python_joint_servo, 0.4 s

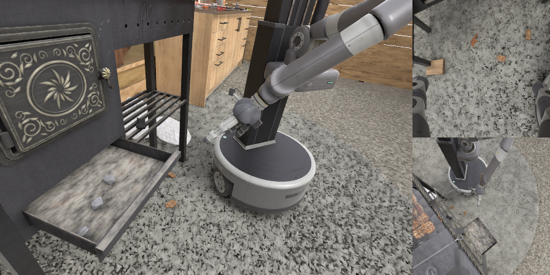R joints 3 60 -57 135 -70 -12 -80, 167 -440 50, -32 -50 -80, -50 81 -30, 152, tips 0 -93 176, 30 125 157, 0 90 178, -30 125 157. Torso joints 483. Camera 739 -823 470, -73 41 -54, 43 90 10
arm.servo_j([0.059, 1.041, -0.989, 2.356, -1.213, -0.207, -1.395])
arm.gripper.move(0.152)
arm.move_thumb(0.000, -0.093, 0.176)
arm.move_index(0.030, 0.125, 0.157)
arm.move_middle(0.000, 0.090, 0.178)
arm.move_ring(-0.030, 0.125, 0.157)
torso.move(0.483)

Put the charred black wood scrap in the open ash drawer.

arm.servo_j([0.072, 1.127, -1.098, 2.357, -1.187, -0.404, -1.293])
arm.move_thumb(0.000, -0.092, 0.176)
torso.move(0.484)
